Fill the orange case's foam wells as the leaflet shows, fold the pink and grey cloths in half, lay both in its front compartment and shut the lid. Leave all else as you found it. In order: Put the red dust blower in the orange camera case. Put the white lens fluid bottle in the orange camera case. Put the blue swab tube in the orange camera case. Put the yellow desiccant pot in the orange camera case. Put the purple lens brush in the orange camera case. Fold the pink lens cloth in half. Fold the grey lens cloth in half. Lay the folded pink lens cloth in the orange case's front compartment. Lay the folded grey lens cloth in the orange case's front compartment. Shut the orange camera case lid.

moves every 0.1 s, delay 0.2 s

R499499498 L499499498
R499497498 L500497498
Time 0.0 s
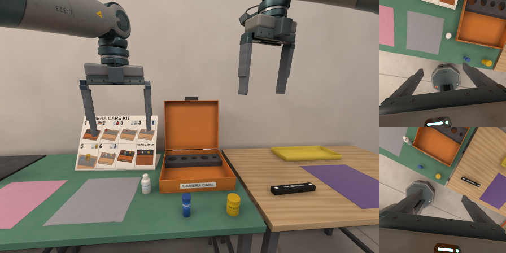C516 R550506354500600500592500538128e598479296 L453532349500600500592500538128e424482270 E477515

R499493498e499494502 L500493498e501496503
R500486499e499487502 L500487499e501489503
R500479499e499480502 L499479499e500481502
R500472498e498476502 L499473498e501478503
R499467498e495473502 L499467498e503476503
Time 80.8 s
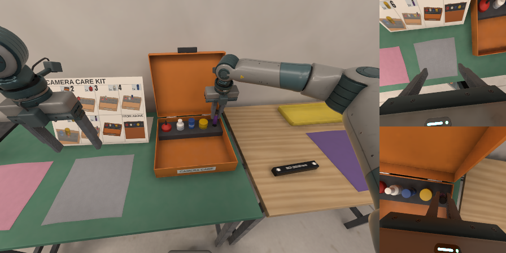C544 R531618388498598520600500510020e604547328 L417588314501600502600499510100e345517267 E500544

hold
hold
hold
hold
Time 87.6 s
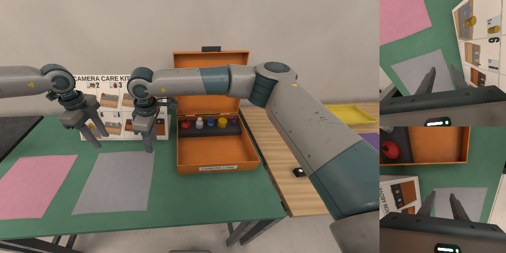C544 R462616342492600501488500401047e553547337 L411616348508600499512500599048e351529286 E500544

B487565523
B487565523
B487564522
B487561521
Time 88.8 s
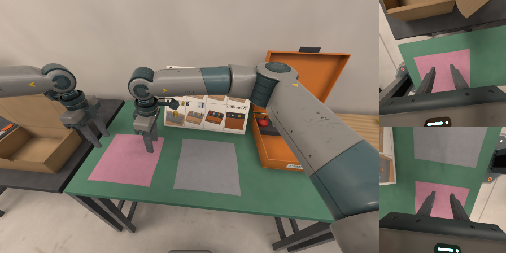C544 R463616342492600501488500401047e555547337 L412616348509600499512500599048e353529287 E500544

hold
hold
hold
hold
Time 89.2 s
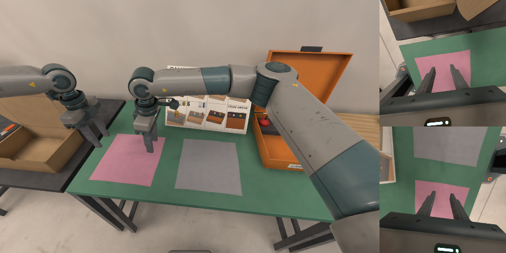C544 R463616342492600501488500401047e553547337 L411616348508600499512500599048e351529286 E500544

hold
hold
hold
hold
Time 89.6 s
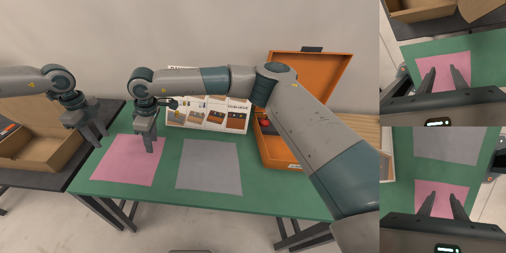C544 R463616342492600501488500401047e553547337 L411616348508600499512500599048e351529286 E500544

hold
R500511500 L500511500
R499523501 L499523501
R498537502 L498537502
R497542502 L497542503
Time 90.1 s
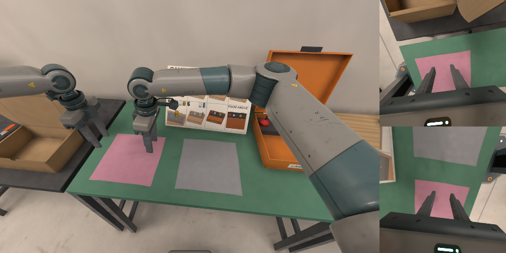C544 R462618342492600501488500401047e553550337 L411618348508600499512500599048e352531287 E500544

R498540501 L498539501
R499533500 L499533500
R501526499 L500526499e501520506
R501521499 L501521499
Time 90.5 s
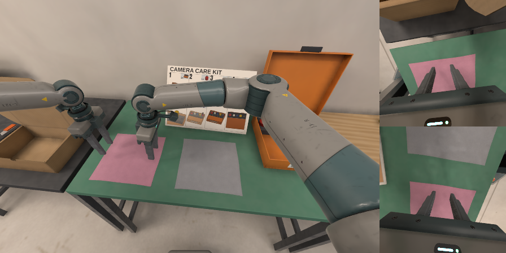C544 R462632343492600501488500401047e552558336 L410632349508600498512501599048e352537289 E500544

R501514499 L501513499
hold
hold
hold
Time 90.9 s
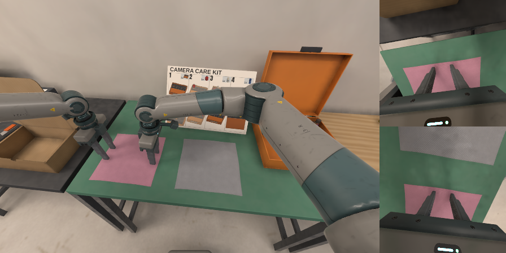C544 R461638343492600501488500401047e551561337 L410638350508600499512500599048e352541291 E500544

R501504500500500500490 L500504500500500500490
R501504500500500500490 L501504500500500500490
R501504501500500500490 L500504501500500500490
R501504502500501500490 L501504502500500500490
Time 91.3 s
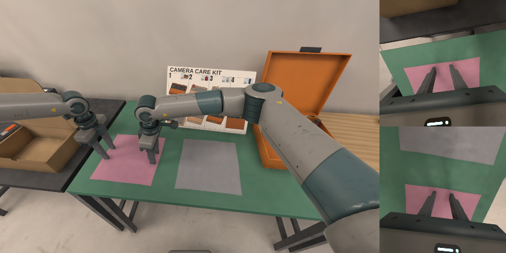C544 R461638344492600501488500401038e551561337 L410638350508600499512500599039e352541291 E500544

R501504502500501500490 L500504502500500500490
R501504503500500500490 L500504502500500500490
R501504502500500500490 L500504501500500500490
R501504502500500500490 L501504502500500500490
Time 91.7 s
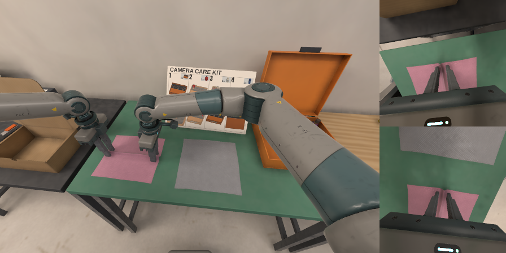C544 R461638344492600501488500401020e550561337 L410638351507600499512500599020e352541292 E500544

R501504502500500500492 L501504501500500500494
R502504502500500500495 L501504501500500499494
hold
R501503502 L501503502
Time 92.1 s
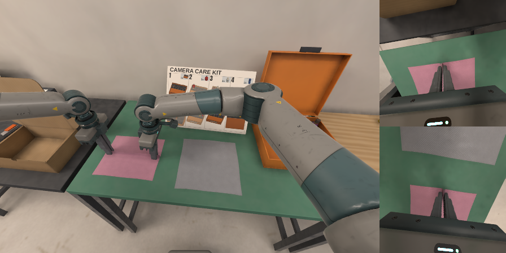C544 R461638345493600501488500401004e550561337 L410638351507600499512500599004e353541292 E500544

R501498502 L501498502
R502492502 L501492502
R502487502 L501486502
R502484500 L501483500
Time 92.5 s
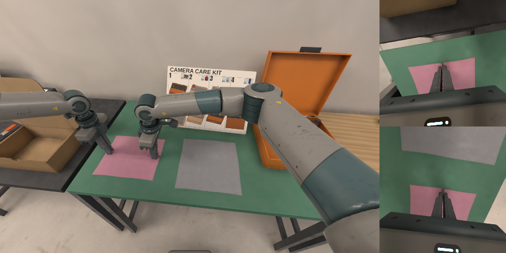C544 R461638345493600500488500401003e551561337 L410638351508600498512501599003e353541292 E500544

R501487498 L501487498
hold
hold
hold
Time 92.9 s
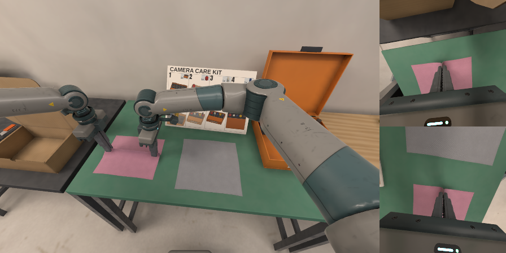C544 R462634345492600501488500401003e551558337 L410634351508600499512500599003e352539290 E500544

hold
hold
R502488503 L502488503
R502477508 L502476508
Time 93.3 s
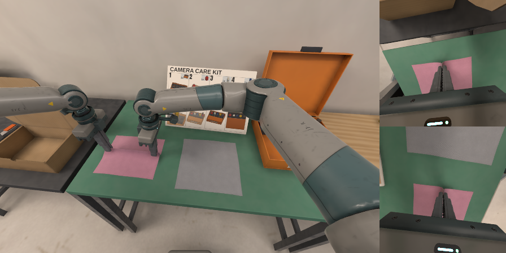C544 R462634345492600501488500401003e551558336 L410634351508600499512500599003e352539290 E500544

R503465514 L503464514
R503459516 L503458516e509483508
R503455517 L503455517e510480508
R503455517 L503455517e511481509
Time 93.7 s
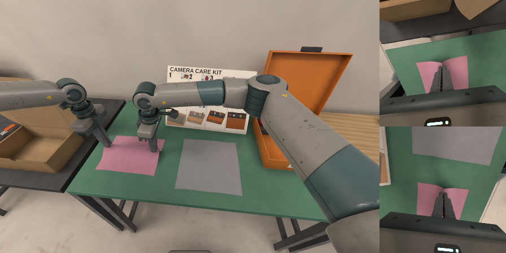C544 R462626348492600501488500401003e552553337 L411626354508600499512500599003e354535291 E500544

R503461514 L503461514e510484508
R502470511 L502470511
R502482506 L502482506
hold
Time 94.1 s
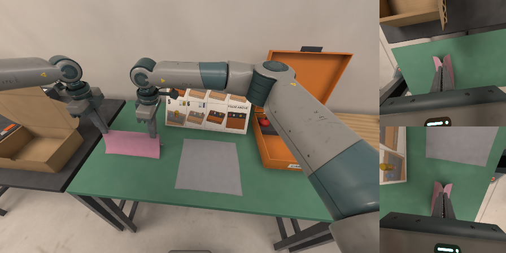C544 R463611354492600501488500401003e551544336 L412611360508600499512500599003e356529293 E500544

L501497500
hold
R501499499
hold
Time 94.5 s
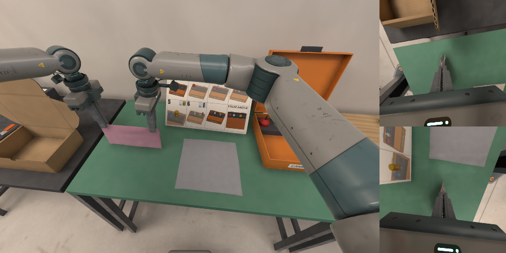C544 R463608355492600501488500401003e551543336 L412608361508600499512500599003e357528294 E500544

hold
hold
hold
R501501498 L501500498
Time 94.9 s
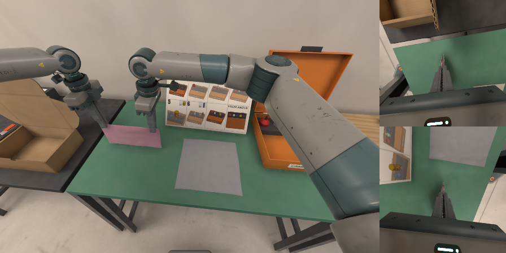C544 R463608355492600501488500401003e551543336 L412608362508600499512500599003e357528294 E500544

R501509494 L500509494
R500520489 L499519488
R499527481 L498527481
R498529475 L498529475
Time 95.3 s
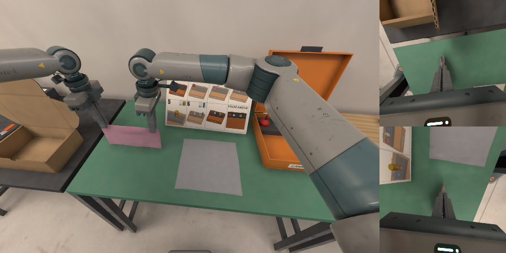C544 R463610354492600501488500401003e551545336 L412610361508600499512500599003e356529293 E500544

R498528472 L498529472
R498528470 L498528470
R498528470 L498527470e489512487
R497527470 L497527470e490511487
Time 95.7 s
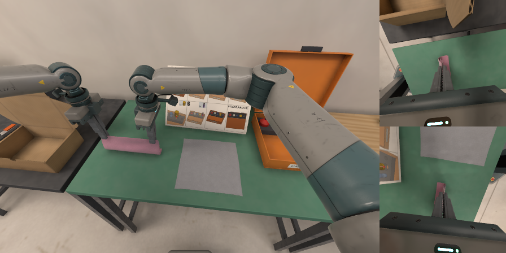C544 R462620346493600501488500401003e552551337 L411620353508600499512500599003e352535288 E500544

R497528470 L497527470
R498527470 L498527470
R498525473 L498524473
R498520477 L498520477
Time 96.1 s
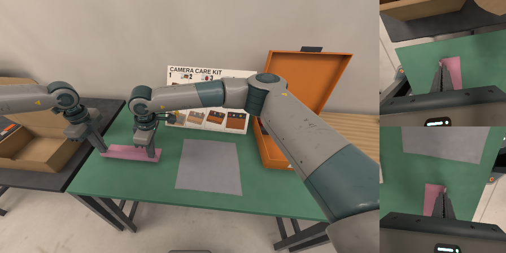C544 R461630336493600501488500401003e550557337 L409630343508600499512500599003e348539283 E500544

R499513485 L499513485
hold
hold
hold
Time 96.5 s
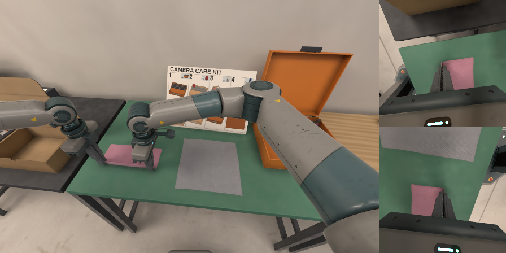C544 R460637330493600501488500401003e549561337 L409637336508600499512500599003e346542280 E500544

hold
R501498499500500500525 L501498499500500500525
hold
hold
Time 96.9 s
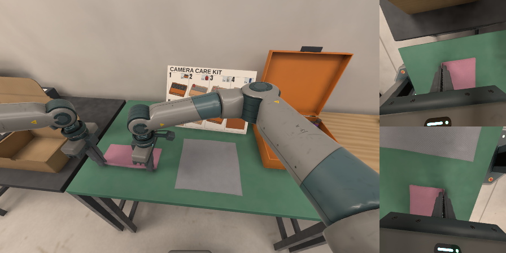C544 R460637329492600501488500401004e549561336 L409637335508600499512500599003e346542280 E500544

R501499499
R501497499 L501497499
R501487499 L501486499
R502474499 L502473499
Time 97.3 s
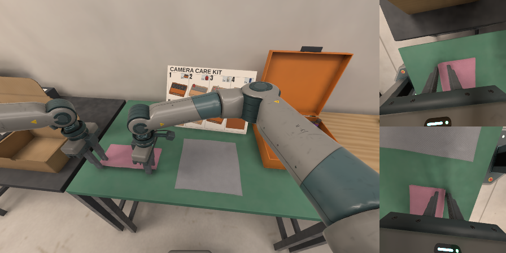C544 R460637329493600501488500401028e549560336 L409637335508600499512500599028e346542280 E500544

R509460500 L509459500e502483500
R520454500500500500504 L519454500500500501504e507479508
R537462502 L536463501e515478522
R551478502 L551478502500500501500e525480536
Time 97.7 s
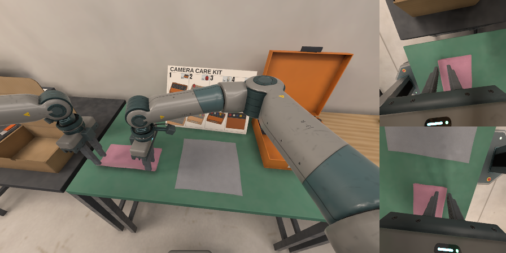C544 R462626329492600501488500401032e552554337 L411626336508600499512500599032e346537280 E500544

R560491503 L561490503
R563496503500500500505 L564495504500500500505
R564496503 L564497503
R564497502e563497489 L564497502e543490546
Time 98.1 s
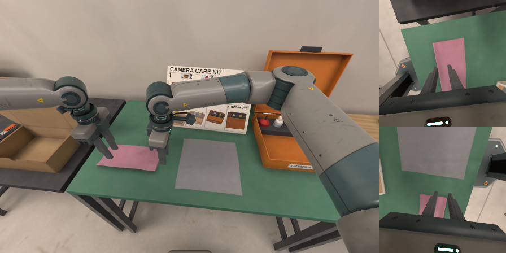C544 R481620331492600501488500401037e571550336 L430620337507600499512500599037e356531293 E500544

R564497502e563497485 L564497502e545490544
R564498502499500500505e562498482 L564497502500500499505e549490542
R564498503 L564497503e551493540
R564498503 L564497503500500499503e554495538
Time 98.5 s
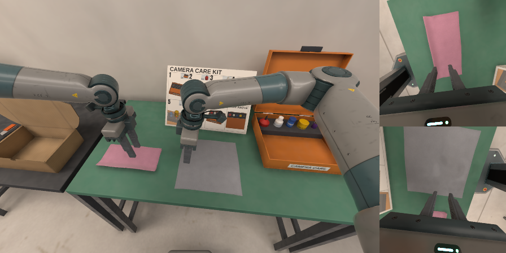C544 R503619332492600501488500401042e593549332 L452619338507600499512500599042e371527309 E500544

R564497503 L564498503e555496535
R563497502500500499505 L564498503
R562497502 L563497503
R560497502 L559497502501500500503
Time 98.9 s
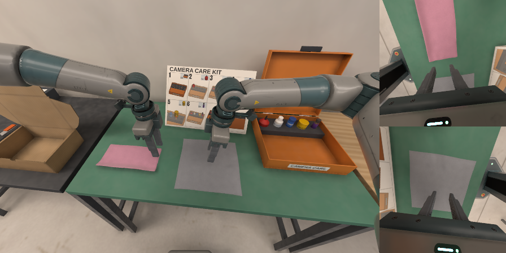C544 R525618333491600501488500401047e615549321 L474619339507600499512501599045e390524321 E500544

R550498502 L549498502
R537499501 L537498501
R520499500 L521498501e520500507
Le509500503
